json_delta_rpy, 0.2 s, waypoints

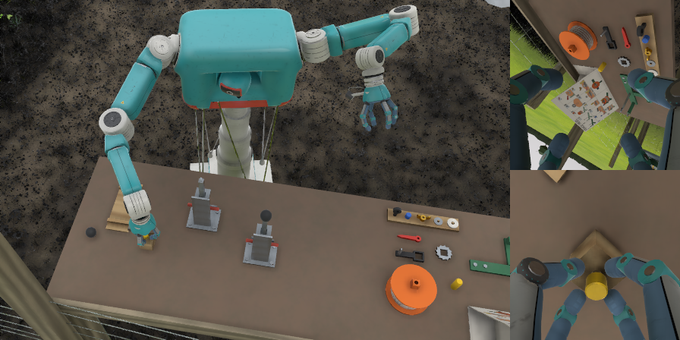R 597 -350 885, 0 -1 -100, 27 96 0, 28, tips 0 -21 123, 20 0 123, 0 21 123, -21 0 123. L 405 431 1192, 69 19 -70, -68 -17 -71, 74, tips 0 44 123, 43 0 123, 0 -43 123, -43 0 123. Base. Camera 1408 -139 2458, -55 10 -83, 9 99 5

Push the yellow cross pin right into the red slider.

{"right": {"position": {"x": 0.0, "y": 0.0, "z": 0.3}, "grip": 0.16, "thumb": {"thumb_x": 0.0, "thumb_y": 4.6, "thumb_z": 0.0}, "index": {"index_x": -5.0, "index_y": 0.0, "index_z": 0.0}, "middle": {"middle_x": 0.0, "middle_y": -4.0, "middle_z": 0.0}, "ring": {"ring_x": 5.0, "ring_y": 0.0, "ring_z": 0.0}}, "left": {"position": {"x": -0.2, "y": 0.0, "z": 0.1}, "thumb": {"thumb_x": 0.0, "thumb_y": 0.2, "thumb_z": 0.0}, "index": {"index_x": 0.3, "index_y": 0.0, "index_z": 0.0}, "middle": {"middle_x": 0.0, "middle_y": -0.1, "middle_z": -0.1}, "ring": {"ring_x": 0.5, "ring_y": 0.0, "ring_z": 0.3}}, "base": {"forward": 0.2, "left": 0.0, "turn_left": 0.0}}
